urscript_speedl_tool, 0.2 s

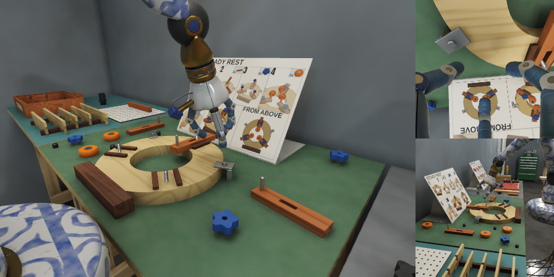R 23 182 521, 23 93 30, -23 -25 94, 61, tips 0 -38 147, 34 19 146, -34 20 147. Base. Camera 279, 0 35 94, 100 1 0

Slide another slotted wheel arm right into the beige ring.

speedl(in_tool([-0.102, -0.185, -0.016, 0.00, -0.20, 1.09]), a=5)
rq_move(144)
set_thumb([0.000, 0.000, 0.000])
set_index([0.000, 0.000, 0.000])
set_middle([0.000, 0.000, 0.000])
set_base([0.000, 0.000, 0.00])
